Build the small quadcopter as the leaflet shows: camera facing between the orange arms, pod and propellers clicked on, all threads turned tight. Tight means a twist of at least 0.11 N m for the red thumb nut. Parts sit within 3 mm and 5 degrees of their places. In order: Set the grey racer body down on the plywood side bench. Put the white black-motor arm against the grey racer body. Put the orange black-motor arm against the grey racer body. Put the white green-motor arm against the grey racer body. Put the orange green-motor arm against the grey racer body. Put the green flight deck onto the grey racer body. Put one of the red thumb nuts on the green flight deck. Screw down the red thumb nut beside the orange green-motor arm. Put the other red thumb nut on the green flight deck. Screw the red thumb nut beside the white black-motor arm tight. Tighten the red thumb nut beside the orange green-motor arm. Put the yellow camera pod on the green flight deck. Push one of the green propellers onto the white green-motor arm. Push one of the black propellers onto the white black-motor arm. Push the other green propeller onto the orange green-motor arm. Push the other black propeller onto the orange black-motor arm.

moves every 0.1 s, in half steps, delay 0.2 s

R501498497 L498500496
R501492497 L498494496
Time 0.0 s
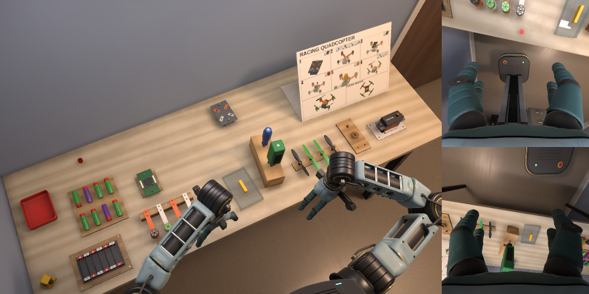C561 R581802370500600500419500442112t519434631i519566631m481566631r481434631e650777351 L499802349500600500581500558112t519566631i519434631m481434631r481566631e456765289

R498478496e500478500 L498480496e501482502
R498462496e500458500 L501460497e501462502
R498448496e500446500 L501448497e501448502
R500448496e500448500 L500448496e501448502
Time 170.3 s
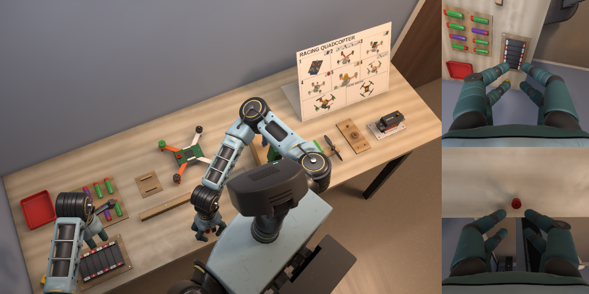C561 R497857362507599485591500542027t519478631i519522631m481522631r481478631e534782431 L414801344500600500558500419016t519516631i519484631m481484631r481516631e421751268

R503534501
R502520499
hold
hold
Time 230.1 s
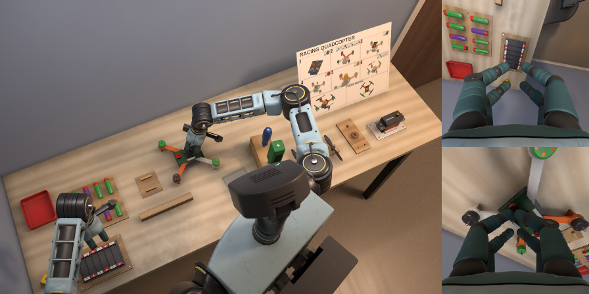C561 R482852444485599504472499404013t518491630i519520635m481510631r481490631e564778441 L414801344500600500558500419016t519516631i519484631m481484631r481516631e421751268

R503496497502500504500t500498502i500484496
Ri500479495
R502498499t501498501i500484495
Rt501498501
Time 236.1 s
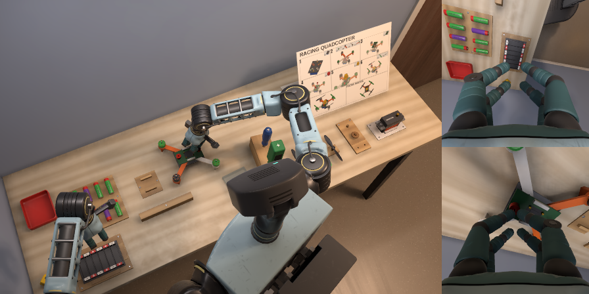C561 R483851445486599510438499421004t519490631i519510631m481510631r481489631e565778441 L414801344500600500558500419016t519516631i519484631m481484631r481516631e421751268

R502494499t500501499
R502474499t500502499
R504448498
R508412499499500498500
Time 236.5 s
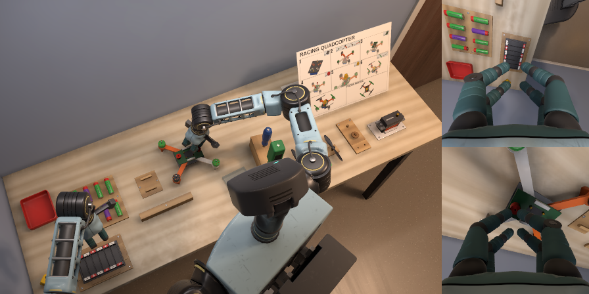C561 R483850445486599510438499421006t519488631i519510631m481510631r481489631e565778441 L414801344500600500558500418016t519516631i519484631m481484631r481516631e421751268

R514384498496500495500
R530366498494500492500
R546360496491500489500
R566364496489500485500
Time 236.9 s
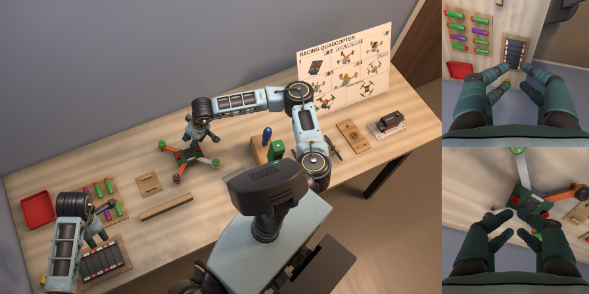C561 R484836445487599509438499421005t519489631i519510631m481510631r481489631e568772442 L414801344500600500558500419016t519516631i519484631m481484631r481516631e421751268

R583374495488500483500
R597388493489500485500
R605404492492500486500
R599426493493500490500
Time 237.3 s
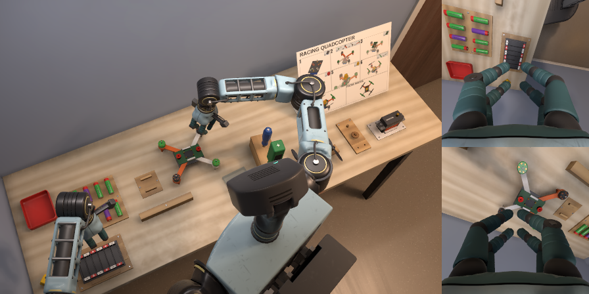C561 R495814445495600504438500422005t519489631i519510631m481510631r481489631e576765442 L414801344500600500558500419016t519516631i519484631m481484631r481516631e421751268

R582448493
R552472495
hold
R508496499
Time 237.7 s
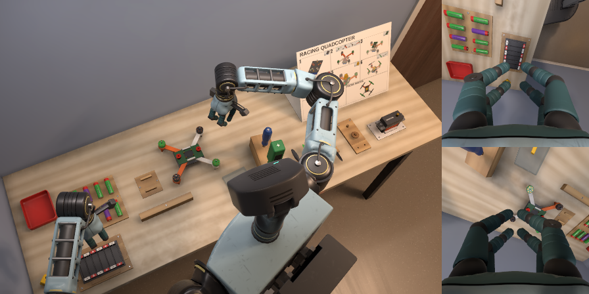C561 R510802443499600501438500422005t519489631i519510631m481510631r481489631e586762440 L414801344500600500558500419016t519516631i519484631m481484631r481516631e421751268

hold
hold
hold
B501497500
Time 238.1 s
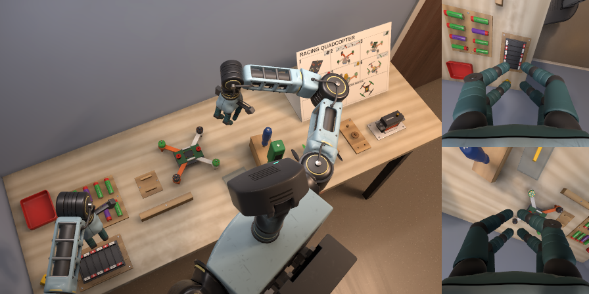C561 R512801443500600500438500422005t519489631i519510631m481510631r481489631e587762440 L414801344500600500558500419016t519516631i519484631m481484631r481516631e421751268

B504488500
B509474500
B514460500
B518450499
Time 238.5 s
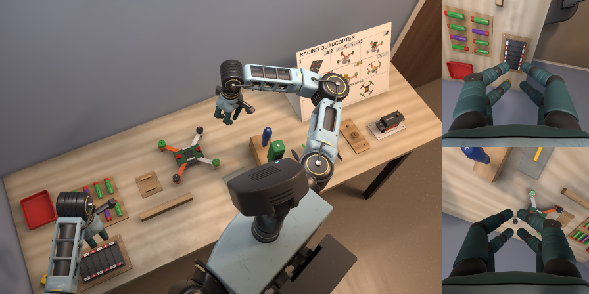C561 R513801445500600501438501422005t519489631i519510631m481510631r481489631e589762444 L415802345500600500558500419016t519516631i519484631m481484631r481516631e423751272

B520443499
R504500500 B521440499
B521441500
B520446499
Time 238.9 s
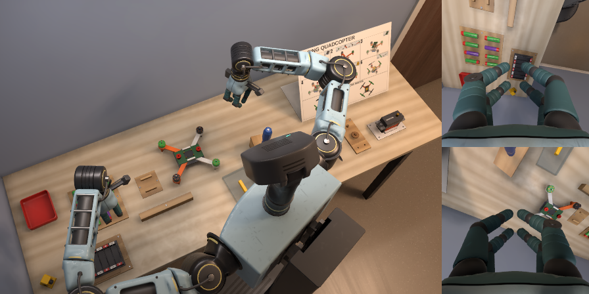C561 R523802467500600500438500422005t519489631i519510631m481510631r481489631e600762466 L425801368500600499558500418016t519516631i519484631m481484631r481516631e433751294

B517453499
B513464499
B508477500
hold
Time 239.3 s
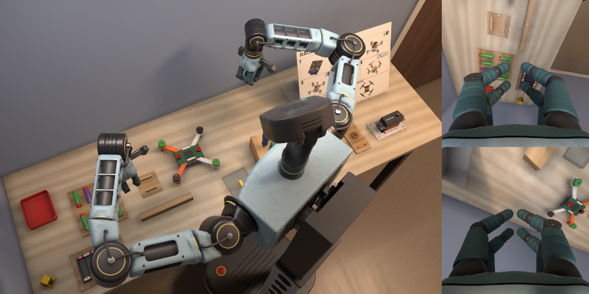C561 R533802488500600500438500422005t519489631i519510631m481510631r481489631e609762485 L435801389500600499558499418016t519516631i519484631m481484631r481516631e442751314

hold
hold
hold
hold
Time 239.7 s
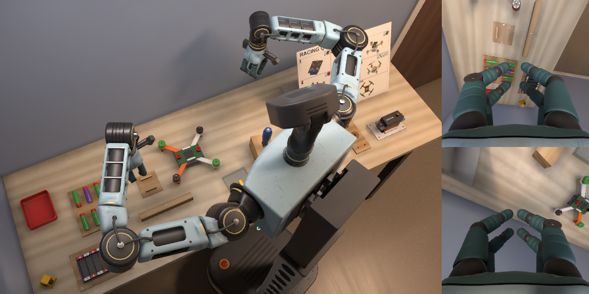C561 R535801491500600500438500422005t519489631i519510631m481510631r481489631e610762487 L437801392500600500558500418016t519516631i519484631m481484631r481516631e443751315

hold
hold
hold
hold
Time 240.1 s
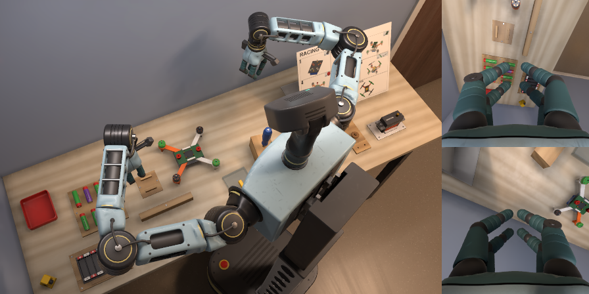C561 R535802491500600500438500422005t519489631i519510631m481510631r481489631e610762487 L437801392500600500558500418016t519516631i519484631m481484631r481516631e443751316

hold
hold
hold
L507500506500478500500t500505500i500495500m500494500r500506500
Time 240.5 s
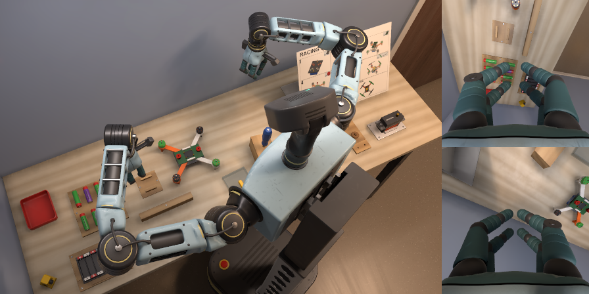C561 R535801491500600500438500422005t519489631i519510631m481510631r481489631e610762487 L437801392500600500558500418016t519516631i519484631m481484631r481516631e443751316

L514502512499452503500
L521504519499424503500m500495500
L525506524497406503500
L528508529496394502500e494482537
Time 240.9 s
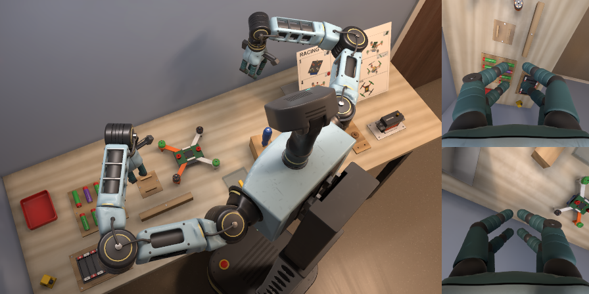C561 R535801491500600500438500422005t519489631i519510631m481510631r481489631e610762487 L438802394499600499574500433025t519521631i519480631m481479631r481520631e442750318

L529508531496388502500e494482542
L529508533496386502500e495482544
L531508532496386502500e496484541
L530510531497386499500e498484542
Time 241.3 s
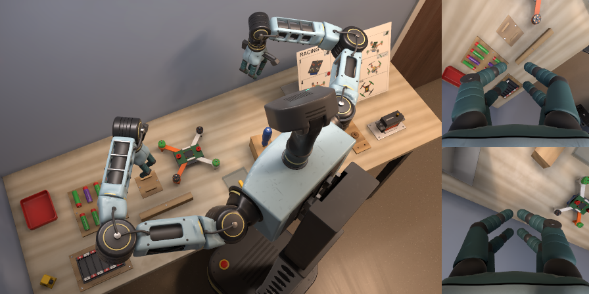C561 R535801491500600500438500422005t519489631i519510631m481510631r481489631e610762487 L442803398500600497598500481026t519521631i519479631m481478631r481521631e441747324

L530510531497386499500
L531510532497386499500
L531512532497386497500
L532512534498386496500
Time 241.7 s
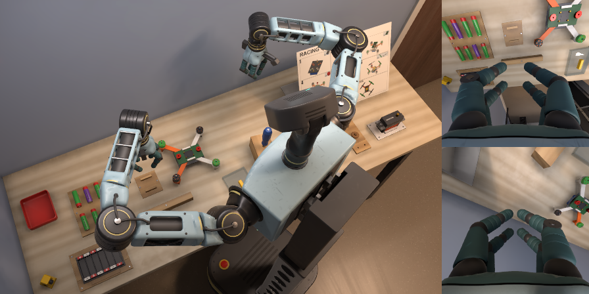C561 R535801491500600500438500422005t519489631i519510631m481510631r481489631e610762487 L448805405503600495585500552026t519521631i519479631m481478631r481521631e441745331

L532512534498388496500e502488534
L535514535498388496500e503486532
L535514535498388496500e504486529
L535516535500388496500e503492527
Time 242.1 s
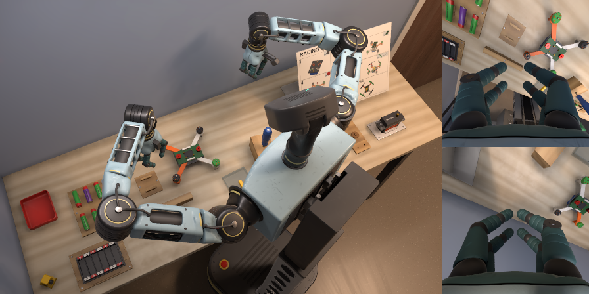C561 R535801491500600500438500422005t519489631i519510631m481510631r481489631e610762487 L452807410507600496543500590026t519521631i519479631m481478631r481521631e441743337

L535516535501388497500e505490526
L535518537503388497500e505490526
L538518538503390497500e506488530
L539520540503390497500e508486534
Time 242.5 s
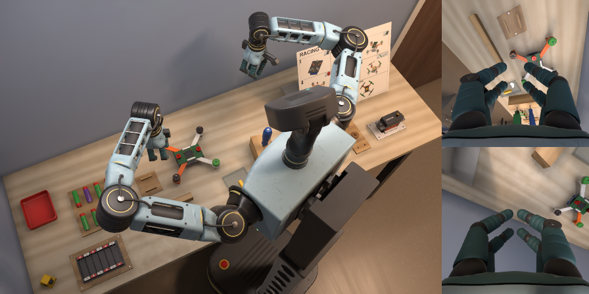C561 R535801491500600500438500422005t519489631i519510631m481510631r481489631e610762487 L459810417510599503472500596026t519521631i519479631m481478631r481521631e442741341

L541522539503392497500e510484539
L541526541505392496500e514482544
L542528543506394498500
L543532545506394498500
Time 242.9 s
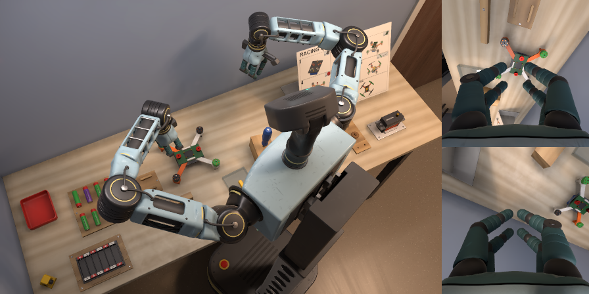C561 R535801491500600500438500422005t519489631i519510631m481510631r481489631e610762487 L465814425507599510421500561026t519521631i519479631m481478631r481521631e444739348

L546536548506396498500
L549542549506400498500
L551550552504404500500
L551562554504412500500
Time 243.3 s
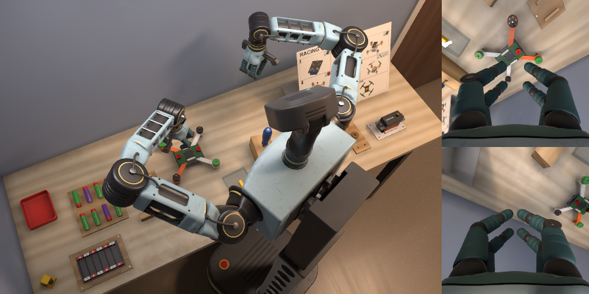C561 R535801491500600500438500422005t519489631i519510631m481510631r481489631e610762487 L473820433500599515400500506026t519521631i519479631m481478631r481521631e448735359

L551576554504420500500
L547594549504438500500
L540606542504456500500e548550593
L527602528503476501500
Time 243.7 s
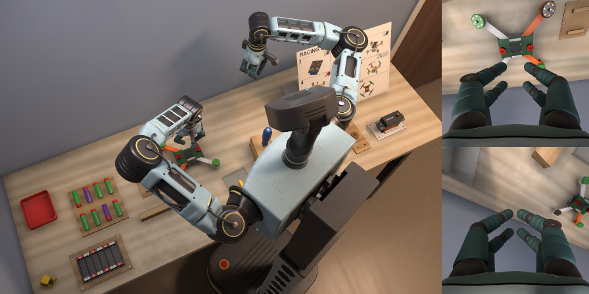C561 R535801491500600500438500422005t519489631i519510631m481510631r481489631e610762487 L480830442494599515407499463026t519521631i519479631m481478631r481521631e456738376

L514584513
L505552502
L501524497502500499500
hold
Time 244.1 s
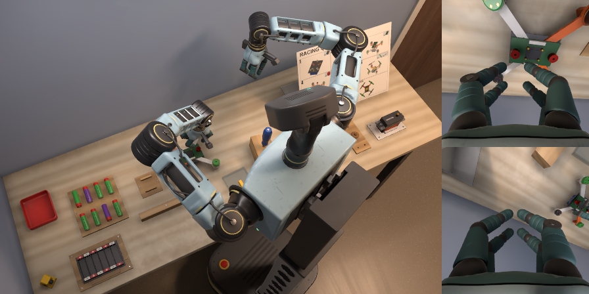C561 R535802491500600500438500422005t519489631i519510631m481510631r481489631e610762487 L484846447491599514413499450026t519521631i519479631m481478631r481521631e461745385

hold
hold
hold
hold
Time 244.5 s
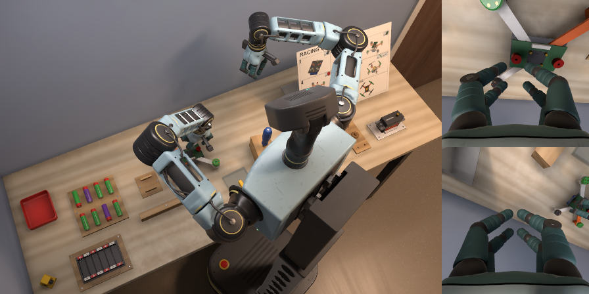C561 R535801491500600500438500422005t519489631i519510631m481510631r481489631e610762487 L484848447491598515413500450026t519521631i519479631m481478631r481521631e461746385

L498500496
L498500494
hold
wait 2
L501502497
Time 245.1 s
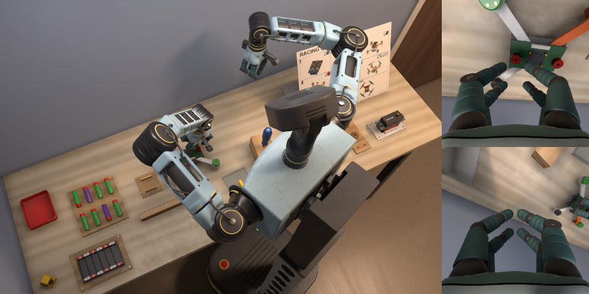C561 R535801491500600500438500422005t519489631i519510631m481510631r481489631e610762487 L484848446491598515413500450026t519521631i519479631m481478631r481521631e461746385

L501506497
L500508496
L498508496
hold
hold
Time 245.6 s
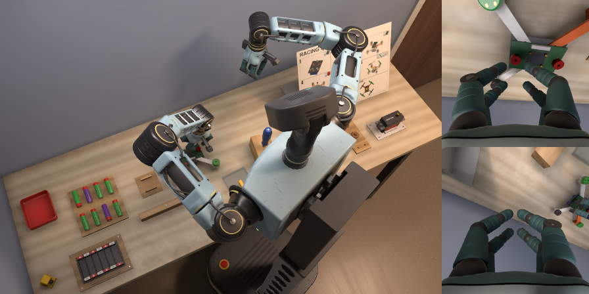C561 R535801491500600500438500422005t519489631i519510631m481510631r481489631e610762487 L484849446491598515413500450026t519521631i519479631m481478631r481521631e461747386

L501500497
hold
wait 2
L504500498500520500500t500494500i500505500m500506500r500494500
L506500499500542500500i500510500r500490500
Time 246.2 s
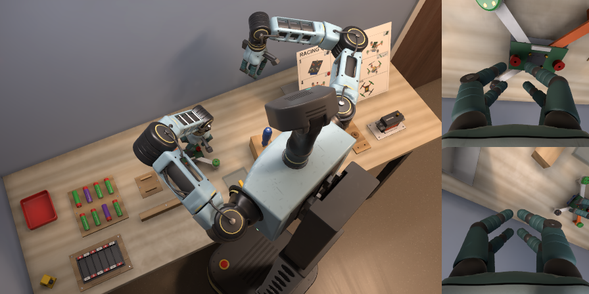C561 R535801491500600500438500422005t519489631i519510631m481510631r481489631e610762487 L484850446491598515413500450026t519521631i519479631m481478631r481521631e461747386

L509500501500572500500t500494500
L512498502500592500500t500494500i500504500m500506500r500495500
L513498499502592499500i500503500m500506500r500497500
L510498498502578499500t500494498i500507497m500509497r500492497
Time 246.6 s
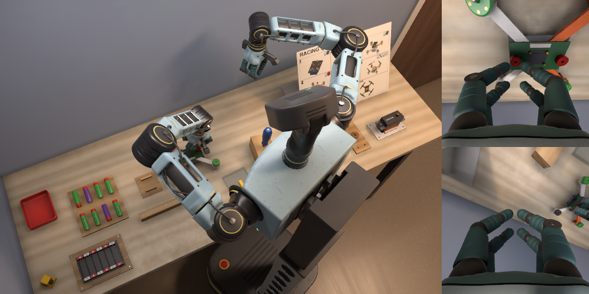C561 R535801491500600500438500422005t519489631i519510631m481510631r481489631e610762487 L485850447495599516403500475012t519515631i519487631m481484631r481513631e459749384

L507500497502550499500t500499500i500502500m500503500r500499500
L504502498
L503504497
L501506497
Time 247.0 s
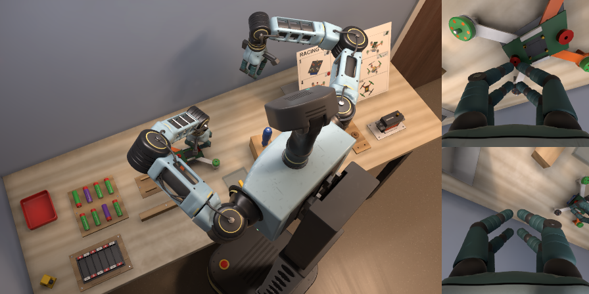C561 R535801491500600500438500422005t519489631i519510631m481510631r481489631e610762487 L487850447503598517401500516004t519510631i519491630m481490630r481509630e456751382

L501508497
L499510498
L499512498
L499514498
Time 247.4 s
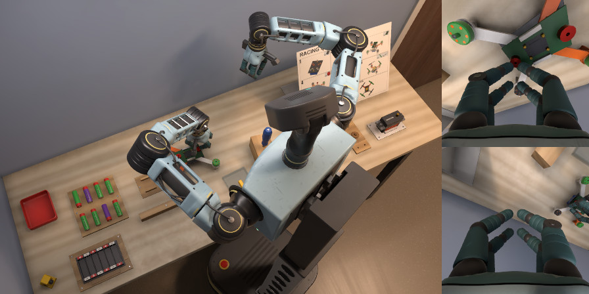C561 R535801491500600500438500422005t519489631i519510631m481510631r481489631e610762487 L487851447503598517402500518006t519512631i519489631m481489631r481511631e456752383

L501518497
L499522498i500499501
L499522498
L499522498500498500500t500499500
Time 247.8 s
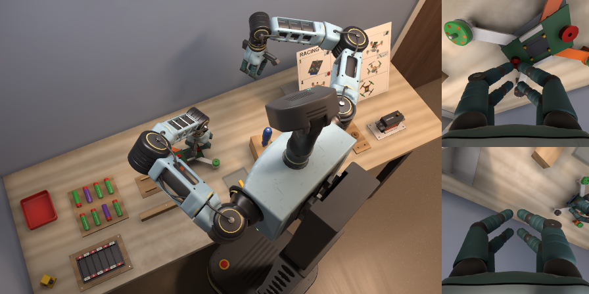C561 R535801491500600500438500422005t519489631i519510631m481510631r481489631e610762487 L487852447503598517402500518006t519512631i519490630m481489631r481511631e457753383

L497522499500490500500i500498502
L495520498500478500500e496522500
L493520499502464499500i500498503e496522500
L490520498502452499500e498514501
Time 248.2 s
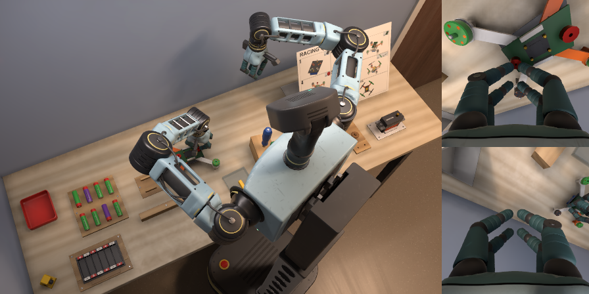C561 R535801491500600500438500422005t519489631i519510631m481510631r481489631e609762487 L487852447502599516401500513005t518511631i519490630m481489631r481511631e457753383

L490520498502444499500i500497503e508504509
L490520498502440499500i500497503
L490520496503438501500
L490520496503440501500t501499501i500496503e506512508
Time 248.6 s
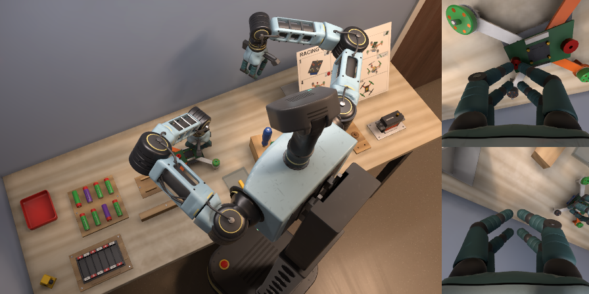C561 R535801491500600500438500422005t519489631i519510631m481510631r481489631e609762487 L486852447497599516401500484005t518512631i519490630m481489631r481511631e457754384

L491520495503448501500e496524500
L491520495502458499500i500496504
L495510493502474499500t502498501
L500496496
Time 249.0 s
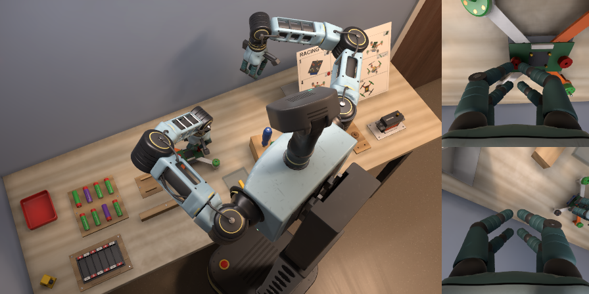C561 R535801491500600500438500422005t519489631i519510631m481510631r481489631e609762487 L484853447492599515409499458010t518512631i519486632m481489631r481511631e457755384

L503478497t501496499i500505499
L505474496503498501500t500495498i500506498
Li500507497
Lt500497498i500507496
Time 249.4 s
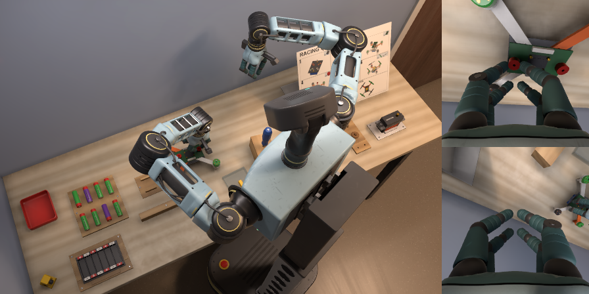C561 R535801492500600500438500422005t519489631i519510631m481510631r481489631e610762487 L484853447492599515413500450013t520512633i519483635m481489631r481511631e457754384

Lt499501499i500503497
Lt499502500i500501499
Li500499500
hold
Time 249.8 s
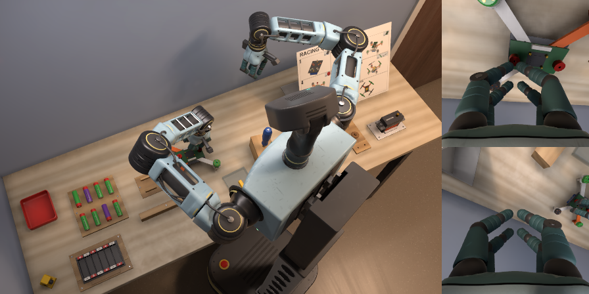C561 R535801491500600500438500422005t519489631i519510631m481510631r481489631e610762487 L484851446491598515413500450004t519510630i519490631m481489631r481511631e457754383

Lt500506500i500494500m500495500r500505500
L498498496
hold
hold
L501498497
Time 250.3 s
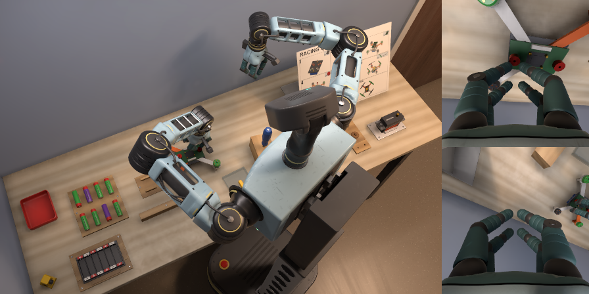C561 R535801491500600500438500422005t519489631i519510631m481510631r481489631e610762487 L484851446491598515413500450015t518516631i519485631m481485631r481515631e456754383

L501496497
hold
L501496497
hold
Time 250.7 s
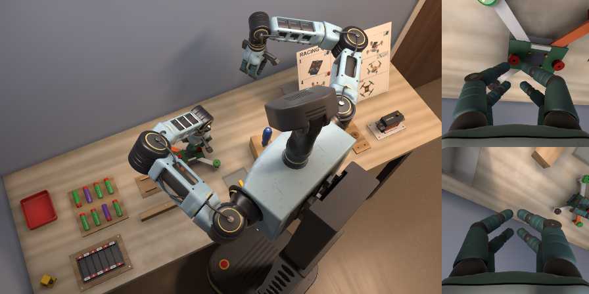C561 R535801491500600500438500422005t519489631i519510631m481510631r481489631e610762487 L484850446491598515413500450016t519516631i519484631m481484631r481516631e456753383

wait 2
L506498498500520500500t500496500i500505500m500505500r500495500
L512498497500542500500
L516498497500574500500
L516500497500594500500t500498499i500505498m500505498r500496498
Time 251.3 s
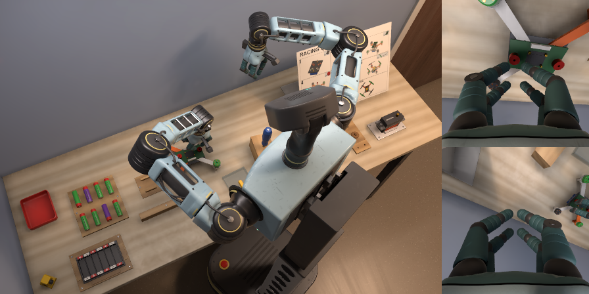C561 R535801491500600500438500422005t519489631i519510631m481510631r481489631e610762487 L485850446493599516409500458011t518514631i519487631m481487631r481513631e456753383

L513500499502592499500t500492497i500514494m500514494r500487494
L510500498502576499500t500497499i500506498m500506498r500495498
L506500498502548499500t500493497i500512495m500512494r500488495
L504500498500524500500t500494497i500510495m500511494r500488495
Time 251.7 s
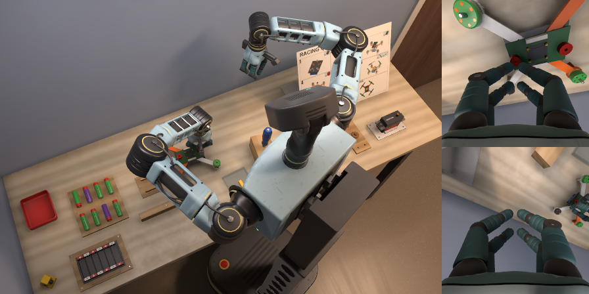C561 R535801491500600500438500422005t519489631i519510631m481510631r481489631e610762487 L487850446500599517400500502000t518509629i519494629m481494629r481507629e454755381

L501502497t500502502i500494503m500495502r500504503
L501506497
L501508497t500503502i500493503m500494502r500505502
L501510497m500497501
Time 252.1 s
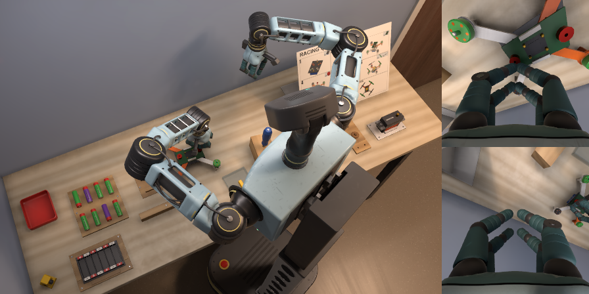C561 R535801491500600500438500422005t519489631i519510631m481510631r481489631e610762487 L488850447503598517402500517000t518509630i519494629m481493630r481507630e454756380

L501512497
L501514497
L499520498
L497524499
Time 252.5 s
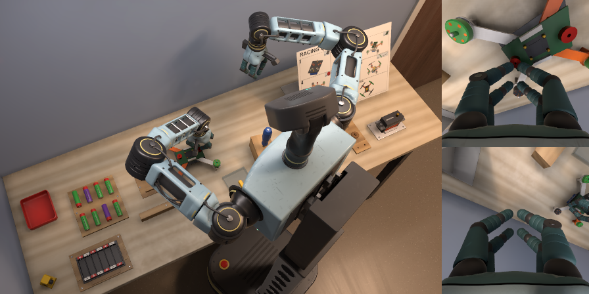C561 R535801491500600500438500422005t519489631i519510631m481510631r481489631e610762487 L488852447503598517402500517005t518511631i519491630m481489631r481511631e454757381

Lt500499500i500497502
Li500496502
L495522498502490499500t500497499i500500501m500505498r500495498
L495522498502480499500t500493497i500507497m500511495r500489495e505504507
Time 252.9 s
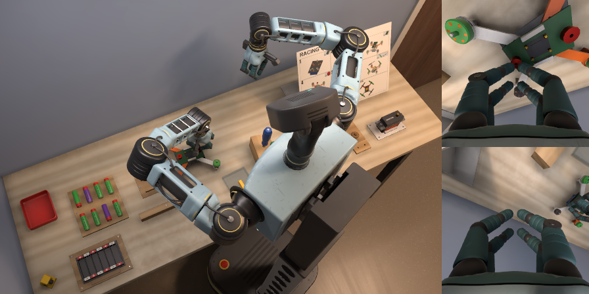C561 R535801491500600500438500422005t519489631i519510631m481510631r481489631e609762487 L488852447503599517402500517004t518512631i519491629m481489631r481511631e454758381

L492522497503464501500t500489496i500514495m500517492r500483492e508498509
L490520498503452501500t500487494i500518492m500518490r500481490
L490520496503442501500t501485493i500522489m500520488r500479488
L488520497502440499500m500521488
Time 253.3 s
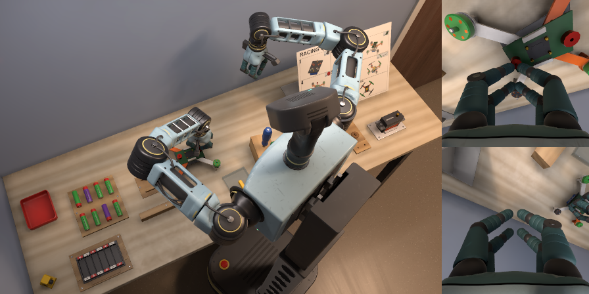C561 R535801491500600500438500422005t519489631i519510631m481510631r481489631e609762487 L488852447500599517400500501003t518510629i519491628m481495629r481506629e455757382

L490520496502438499500
L489520494502440499500
L491520493503448501500
L493518494503460501500
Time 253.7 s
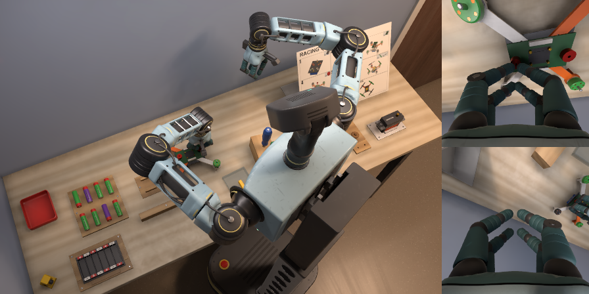C561 R535801491500600500438500422005t519489631i519510631m481510631r481489631e609762487 L486852447495599516404500471002t518510629i519491628m481495629r481505629e456756383

L495510493503474501500
L498502494
L499494494
L500488496
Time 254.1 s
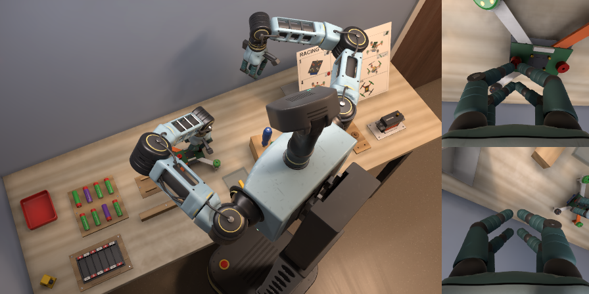C561 R535801491500600500438500422005t519489631i519510631m481510631r481489631e609762487 L485852446492599515413500451002t518510629i519491628m481495629r481505629e456756383

L500488496i500521490m500519489r500481489
Lt500488495i500517492m500515492r500485492
hold
Lt500490496i500515492m500513493r500487493
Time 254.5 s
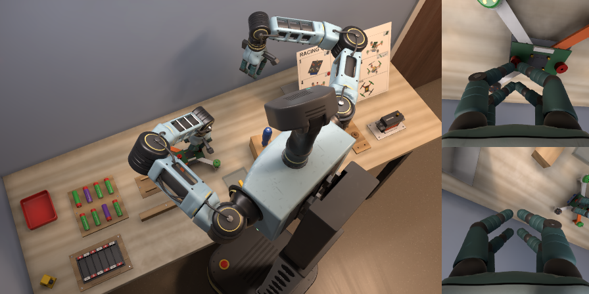C561 R535801491500600500438500422005t519489631i519510631m481510631r481489631e610762487 L485851446491598515414500450002t519510630i519491629m481495629r481505629e456755383

Lt500492497i500513494m500511495r500489495
Lt500494497i500510495m500508496r500492496
Lt500495498i500508496m500506497r500494497
L500496496t500500499i500502498m500500499r500500499
Lt500505501i500495501m500492501r500507501
Lt500507501i500493501m500490502r500510502
Li500492502
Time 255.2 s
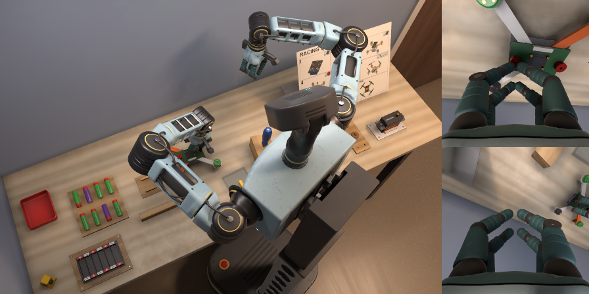C561 R535801491500600500438500422005t519489631i519510631m481510631r481489631e610762487 L485851446491598516414500450001t519509629i519492629m481493629r481507629e456754383

hold
hold
L499496498
hold
